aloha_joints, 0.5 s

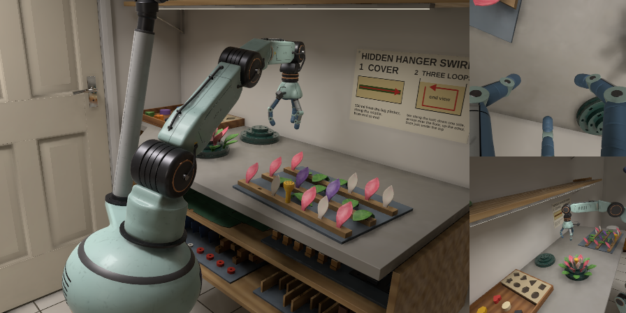R joints -37 40 43 -7 87 -62, 506 368 139, 0 0 -100, -15 99 0, 88, tips 0 -52 147, 45 26 146, -45 26 146. Torso joints 167. Base. Camera -243 -925 499, 37 87 -32, 92 -38 2
[-0.647, 0.706, 0.753, -0.117, 1.525, -1.075, 0.62, 0.000, -0.052, 0.147, 0.045, 0.026, 0.146, -0.045, 0.026, 0.146, 0.167, 0.000, 0.000, 0.000]

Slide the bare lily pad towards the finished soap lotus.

[-0.648, 0.709, 0.747, -0.117, 1.529, -1.074, 0.62, 0.000, -0.053, 0.147, 0.045, 0.026, 0.147, -0.045, 0.026, 0.147, 0.167, 0.003, 0.056, 0.000]
